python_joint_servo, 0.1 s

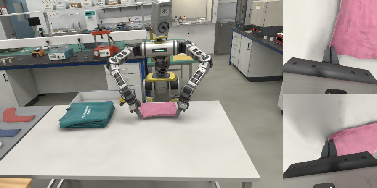R joints 85 27 -116 62 124 -53 110, 546 -142 822, -1 38 -93, -100 0 1, 2. L joints 80 25 -105 61 -68 57 118, 546 110 822, -1 -37 -93, -100 0 1, 2. Torso joints 422. Base. Camera 1770 46 1571, -90 -12 -42, -9 99 -8
right.servo_j([1.485, 0.478, -2.031, 1.076, 2.166, -0.933, 1.927])
right.gripper.move(0.002)
left.servo_j([1.391, 0.444, -1.835, 1.073, -1.186, 0.995, 2.054])
left.gripper.move(0.002)
torso.move(0.422)
base.move(0.000, 0.000, 0.000)

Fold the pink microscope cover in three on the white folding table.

right.servo_j([1.480, 0.472, -2.027, 1.059, 2.161, -0.930, 1.919])
right.gripper.move(0.000)
left.servo_j([1.386, 0.438, -1.830, 1.055, -1.184, 0.991, 2.042])
left.gripper.move(0.000)
